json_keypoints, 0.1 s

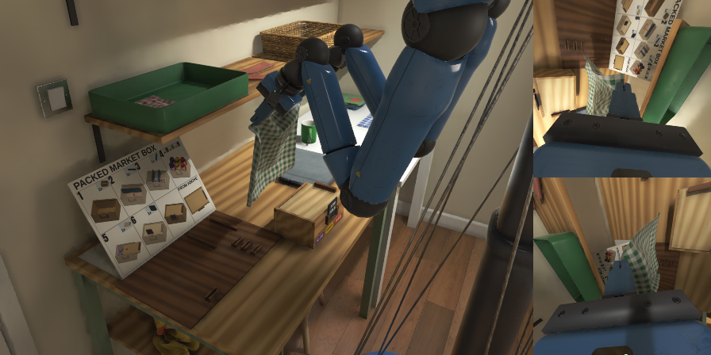R 504 -172 433, 63 1 -78, -78 0 -63, 2. L 504 41 433, 63 0 -78, 78 0 63, 2. Base. Camera -30 886 815, 45 -75 -48, -86 -52 0
{"right": {"points": [429.0, -172.9, 526.0, 512.7, -172.4, 439.3, 495.8, -172.3, 425.7]}, "left": {"points": [428.8, 40.3, 526.4, 512.6, 40.7, 439.8, 495.7, 40.8, 426.2]}, "base": [0.0, 0.0, 0.000]}

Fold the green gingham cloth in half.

{"right": {"points": [427.3, -167.8, 527.3, 510.6, -167.8, 440.3, 495.0, -167.8, 427.7]}, "left": {"points": [427.2, 45.3, 526.7, 510.9, 45.1, 440.0, 494.8, 45.1, 427.0]}, "base": [-5.8, 39.0, 0.000]}
